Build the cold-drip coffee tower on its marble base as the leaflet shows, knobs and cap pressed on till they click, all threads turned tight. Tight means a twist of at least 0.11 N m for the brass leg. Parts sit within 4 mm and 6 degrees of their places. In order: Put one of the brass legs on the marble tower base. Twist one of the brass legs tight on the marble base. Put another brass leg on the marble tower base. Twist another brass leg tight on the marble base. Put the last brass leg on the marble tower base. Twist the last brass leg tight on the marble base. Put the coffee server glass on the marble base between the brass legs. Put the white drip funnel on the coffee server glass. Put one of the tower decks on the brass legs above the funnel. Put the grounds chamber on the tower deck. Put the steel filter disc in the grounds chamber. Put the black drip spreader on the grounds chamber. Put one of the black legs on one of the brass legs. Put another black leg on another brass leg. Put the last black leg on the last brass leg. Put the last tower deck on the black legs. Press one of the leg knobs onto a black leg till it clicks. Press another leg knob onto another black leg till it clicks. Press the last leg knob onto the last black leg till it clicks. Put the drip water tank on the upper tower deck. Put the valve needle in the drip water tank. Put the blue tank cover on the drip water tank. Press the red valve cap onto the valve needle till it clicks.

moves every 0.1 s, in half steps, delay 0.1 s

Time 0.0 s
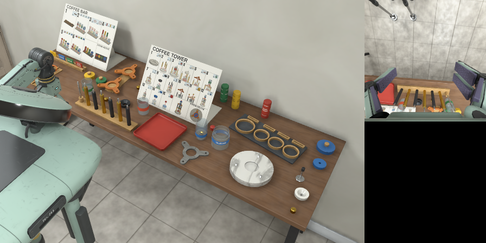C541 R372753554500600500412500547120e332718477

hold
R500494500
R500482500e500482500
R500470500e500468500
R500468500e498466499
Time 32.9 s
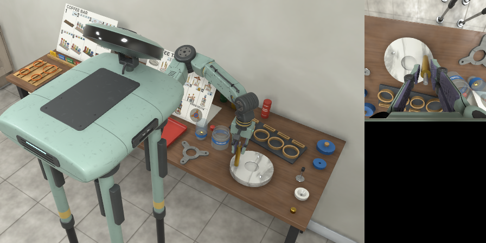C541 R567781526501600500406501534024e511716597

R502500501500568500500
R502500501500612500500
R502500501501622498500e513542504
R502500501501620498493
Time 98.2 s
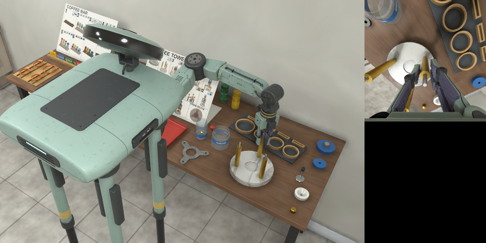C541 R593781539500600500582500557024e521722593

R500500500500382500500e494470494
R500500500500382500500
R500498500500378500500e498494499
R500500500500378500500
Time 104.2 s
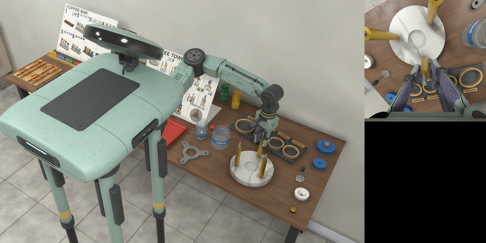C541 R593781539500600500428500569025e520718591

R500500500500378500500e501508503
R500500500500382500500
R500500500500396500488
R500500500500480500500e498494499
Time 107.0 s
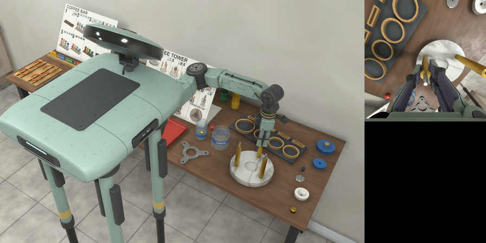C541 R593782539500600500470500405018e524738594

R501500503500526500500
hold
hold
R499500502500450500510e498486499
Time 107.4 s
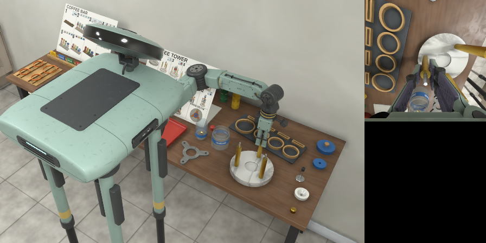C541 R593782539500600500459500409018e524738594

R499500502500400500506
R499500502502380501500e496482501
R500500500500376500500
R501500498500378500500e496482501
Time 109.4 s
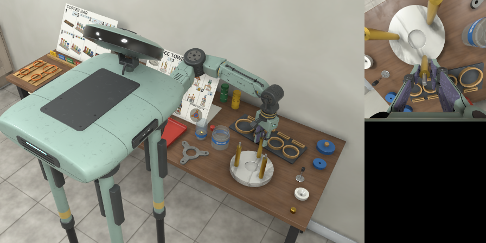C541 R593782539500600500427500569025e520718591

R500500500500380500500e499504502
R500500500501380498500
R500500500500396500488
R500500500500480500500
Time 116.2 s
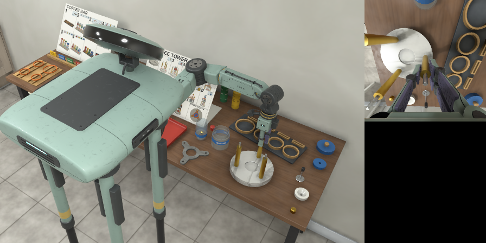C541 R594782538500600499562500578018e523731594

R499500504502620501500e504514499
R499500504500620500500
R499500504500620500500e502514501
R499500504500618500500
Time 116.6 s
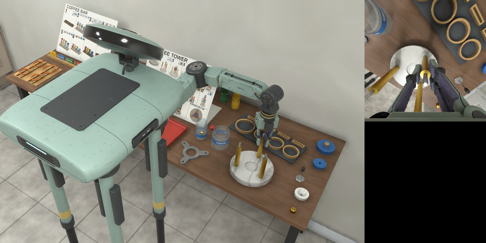C541 R593782538500600499600500500018e523735594

R499500504502620501500e502514501
R501500503503618499500e505508497
R501500503501620498500e496482501
R501500503500620500500e493478502
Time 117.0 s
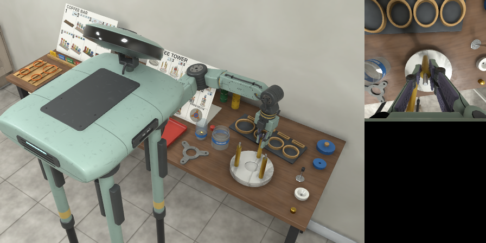C541 R593782539500600500563500423018e524738594

R501500503500616500500
R501500503500592500500e499508502
R501500503500566500500
R501500503500534500500
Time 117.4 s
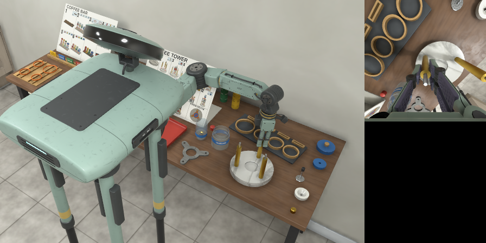C541 R593782539500600500488500401018e524737594

hold
R499500502501502498500
hold
hold
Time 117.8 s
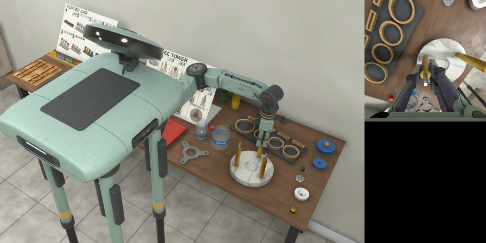C541 R593782539500600500483500402018e523737594

R502500501500510500500
R502500501500522500500
R501500503500526500500
R499500502500522500500
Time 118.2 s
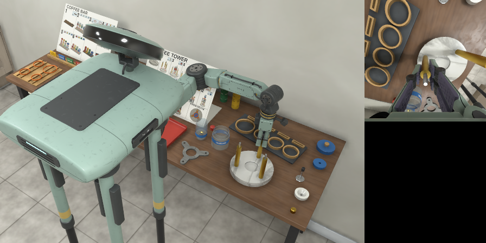C541 R593782539500600500472500404018e524738594

R499500502500520500500e501492498
R499500502502516501500
R499500502502510501500
hold
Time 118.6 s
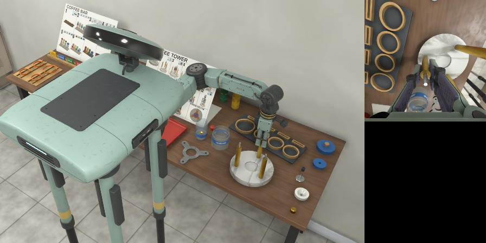C541 R593782539500600500459500409018e524737594

hold
R500500500500500500512
hold
hold
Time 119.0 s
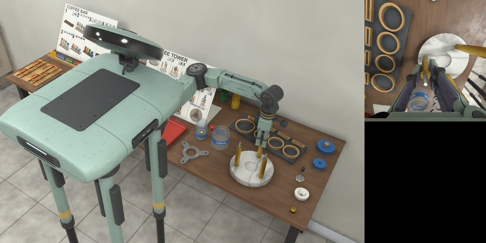C541 R593782539500600500459500409019e524737594

hold
R500500500
hold
R500498500
R500488500
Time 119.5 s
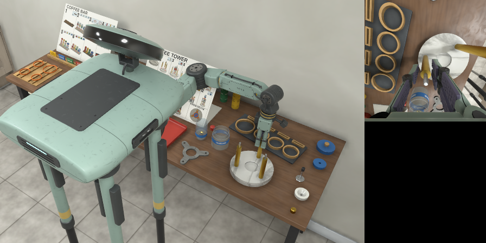C541 R593782539500600500459500409030e524737594

R500472500
R500446500
R500424500e499444491
R495420503e488424492
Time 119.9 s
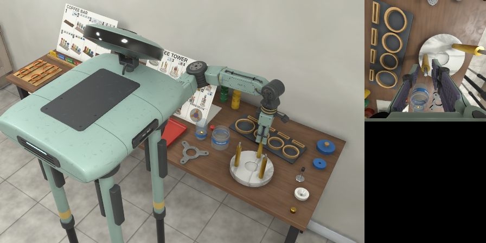C541 R593774539500600500459500409030e524735593

R487426508500498500500e482438496
R468438521500492500500e470464509
R447450533500486500540e450476523
R428468543500482500540e431488536
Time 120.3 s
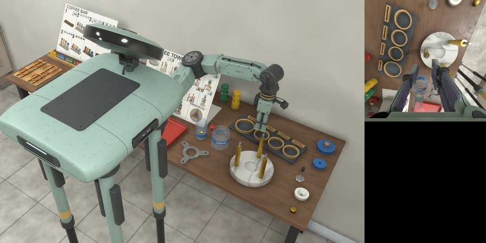C541 R588759542500600500463500407030e520722593

R417482552499478502540e416496542
R409494556499474502540e406500540
R408502555499472502534e397498535
R409506556499472502500e384480524
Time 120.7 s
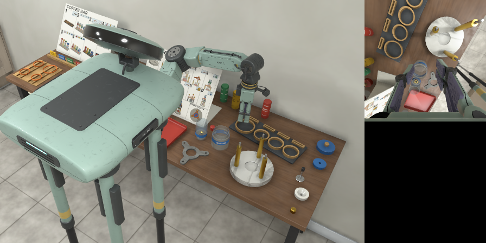C541 R570755553501600500479500402055e502720602

R410510554499470502500e380482517
R407512557499468502500e382498513
R410514554499468502500e387512509
R409514556499466502500e386518502
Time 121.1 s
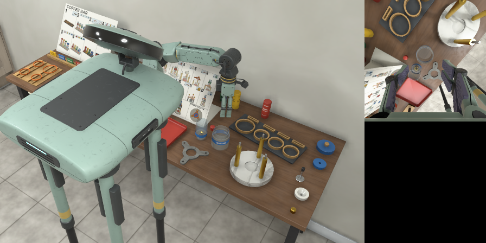C541 R551757565501600500502500400076e476718606

R409512556499466502500e387516492
R407512557499464502500e374492473
R408512555501464503500e375488462
R408512554501464503500e386506462
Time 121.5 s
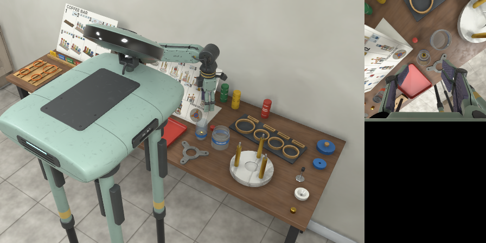C541 R528760578500600500531500405076e443720602

R409514556500464500500e392518457
R409514556500464500500e392494438
R408512555499464502500e398492432
R407510557499466502500e412508437
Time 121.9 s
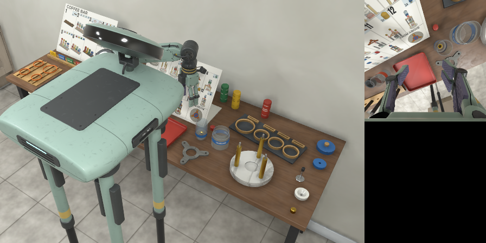C541 R509763590500600500555500417076e420721590

R409512558500466500500e425522441
R409514556501466503500e434524444
R410512554501468503500e441502436
R412514555502470501500e448484430
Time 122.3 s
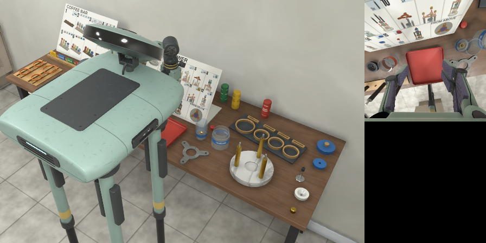C541 R489766602500600499574499433076e405725577

R409518556502470501500e454494436
R413524553501474503500e463514452
R415530554499474502500e468526462
R420538551500476500500e475528468
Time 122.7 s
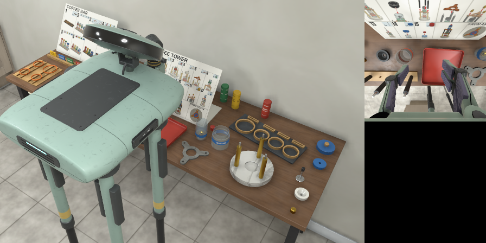C541 R472770613500600500585500447076e398725567

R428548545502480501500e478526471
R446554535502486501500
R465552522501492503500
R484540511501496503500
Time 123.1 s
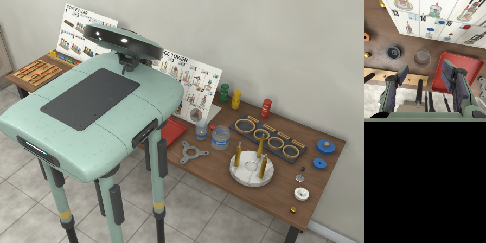C541 R457782622500600499592499460076e392733561

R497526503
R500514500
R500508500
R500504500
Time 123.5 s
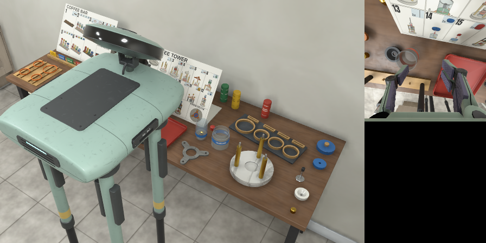C541 R457785622500600500592500461076e392735561

hold
hold
R497490501501496498500
R492482506501488498500
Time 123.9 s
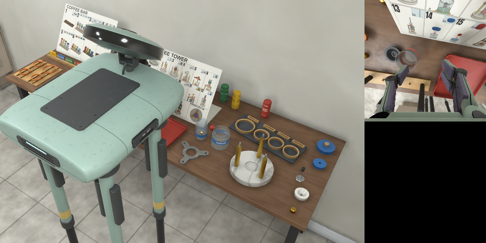C541 R457785622500600500592500461076e392735560

R473480516500476500500e500482494
R458484526498466499500e499482491
R455496527498464499500
R461508523500468500500
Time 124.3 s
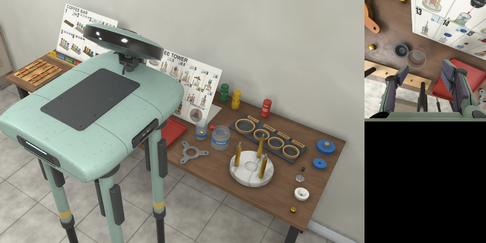C541 R449782627501600499598499482076e391733559

R473516516499476502500
R489516507499488502500
R497514503
R500508500502498501500
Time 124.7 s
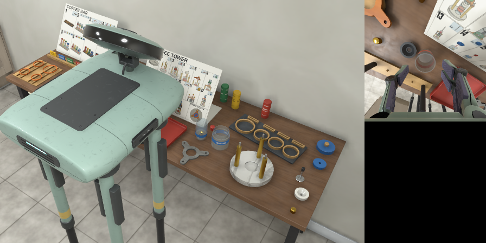C541 R446785629500600499600500494076e391734558

R500504500
hold
R500500500
hold
R500502500
R500510500
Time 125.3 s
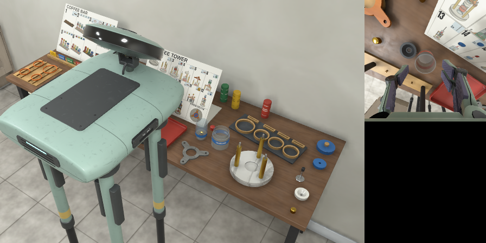C541 R446786629500600500600500494076e391735558

R500522500
R500536500e498514499
R500546500e498518499
R500538500e498516499
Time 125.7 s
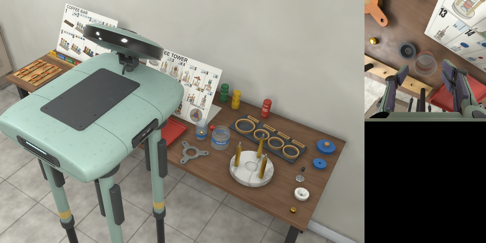C541 R446792629500600499600500494076e390738558

R500524500501500498475e497514497
R501512498e499504497
R500508500e499502497
Re500502500
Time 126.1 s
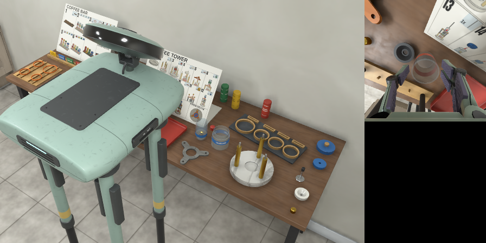C541 R446796629501600499600499494067e390740558

hold
hold
hold
hold
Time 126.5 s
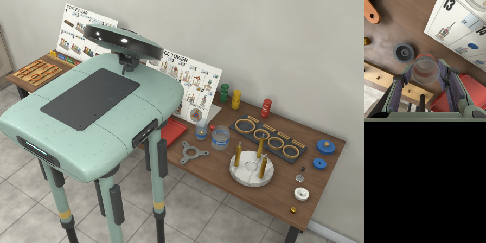C541 R446797629501600500600499494057e390740558

R500484500
R500470500
R500464500
R500466500
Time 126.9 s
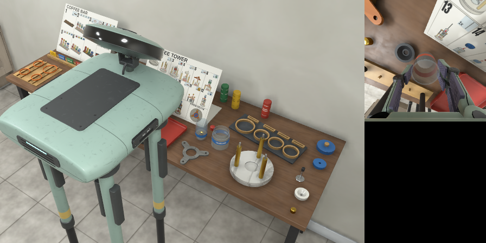C541 R446793629501600500600499494057e390738558

R500478500
hold
hold
hold
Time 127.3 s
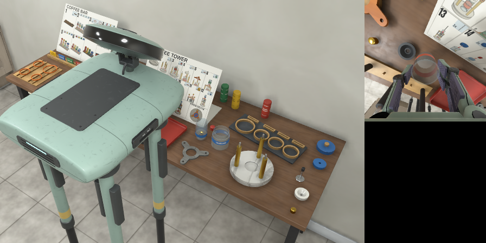C541 R446789629501600500600499494057e390737558

R501486498
R503470497
R517448487e506468502
R536434474499498502500e508456503
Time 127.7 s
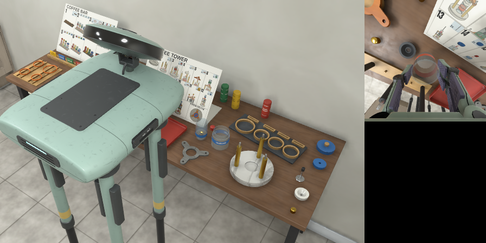C541 R447783628501600500600499494057e391733558

R556430458499496502500e511456506
R568440449498496499500e513458506
R576450443498496499500e514460509
R582458439498494499500e518460515
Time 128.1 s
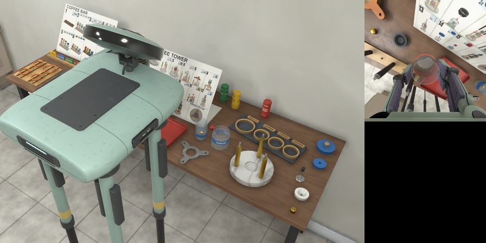C541 R461770617500600500600500497057e394724559

R584462438500494500500e523462520
R584466438500494500500e526462523
R585470436499492497500e532460525
R587472434499492497500e537454527
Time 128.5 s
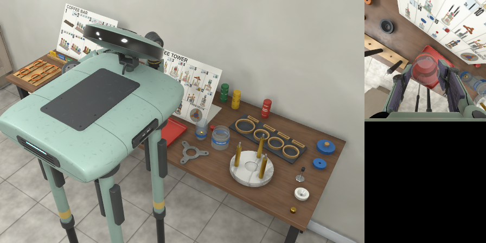C541 R477763605499600500600501502057e398717563

R587472436498494499500
R589472435498494499500e551478555
R587472436499492497500e556498567
R585472436499492497500e564494566
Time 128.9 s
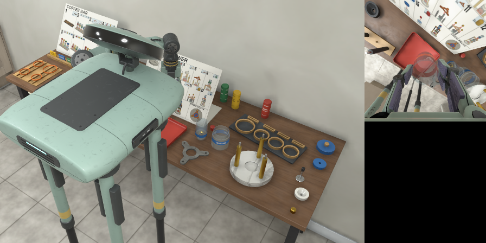C541 R498756589500600500600500508057e410709574

R585472436498492499500e575486565
R590472433498492499500e591494575
R587472436498492499500e599496569
R587472434499492497500e608492562
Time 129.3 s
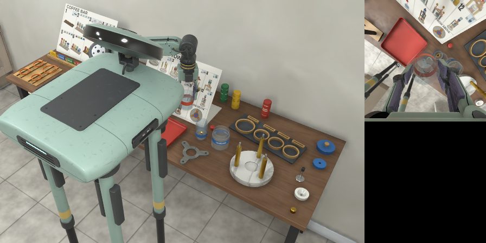C541 R517750575500600500599501514057e429706589

R584472438501492498500e612490550
R587472434500494500500e619486542
R587472434498494499500e630494535
R587472436499492497500e632502527
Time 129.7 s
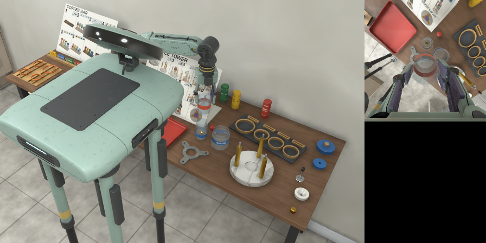C541 R535744561499600500598501519057e455703598

R584472438499492497500e626492508
R587472434500494500500e627490498
R587474434501494498500e628498490
R587478434501494498500e623498480
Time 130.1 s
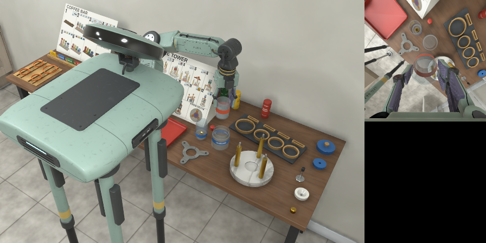C541 R551739549500600499597501523057e476702599

R585488436e609492469
R587500436501496498500e610506467
R584522438499494497500e602516467
R576546443e582516469
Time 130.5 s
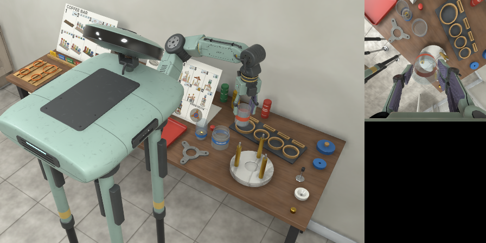C541 R572738533499600500596501528057e508703591

R561568455e563520477
R548586465e546530488
R533602477e534540501
R519608487e522544510
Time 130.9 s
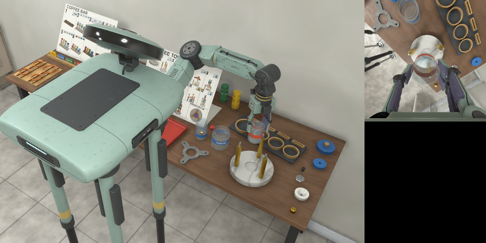C541 R583756525500600500596500528057e520709588

R508606496e512546515
R502604501e508546515
R499594502500500500500e506542513
R497574501e506532508
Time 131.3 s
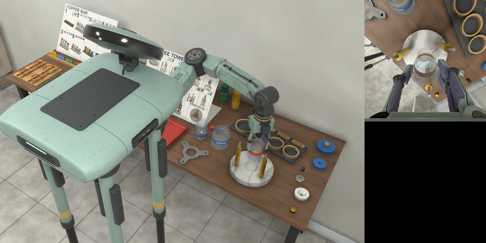C541 R584778524500600499596500528057e522718590

R497548501
R499530502
R499516502
R500508500
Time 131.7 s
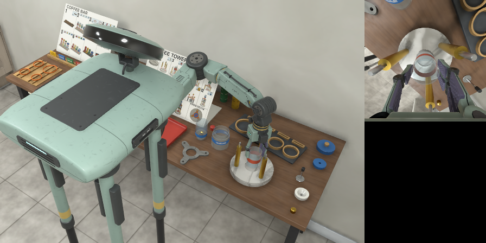C541 R584786524500600499596500528057e523722591

hold
R500500500
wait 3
R499502502
R499504502
R499508502
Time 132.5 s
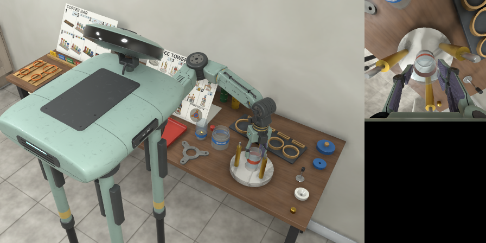C541 R584786524500600499596500528057e523723591

R499508502
R500508500
R498508499
R498510499
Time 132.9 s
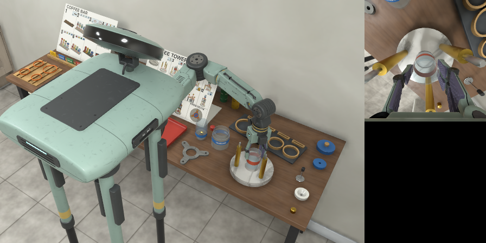C541 R584788524500600499596500528057e523724592

R500510500
R500508500
R500508500
R500506500
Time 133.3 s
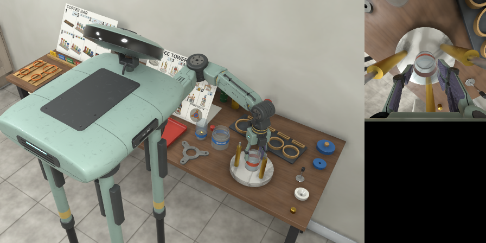C541 R584790524500600499596500528057e523725592

hold
hold
R500500500500500500511
hold
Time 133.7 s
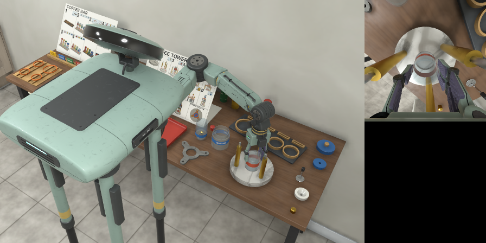C541 R584791524500600499596500528057e523725592

hold
hold
R500498500
R500488500
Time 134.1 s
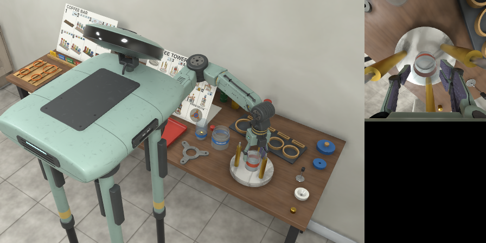C541 R584791524500600499596500528068e523725592

R500474500e494480498
R500458500
R502448494
R509454480
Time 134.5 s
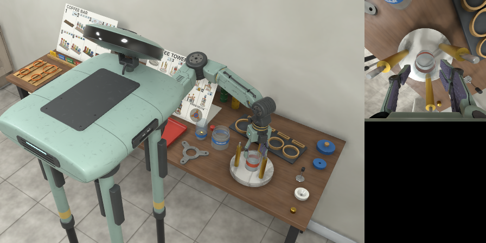C541 R584783524500600499596500528068e522721591

R520468460500500500508
R532488435e552488452
R544502420e565494439
R553512412e572504429
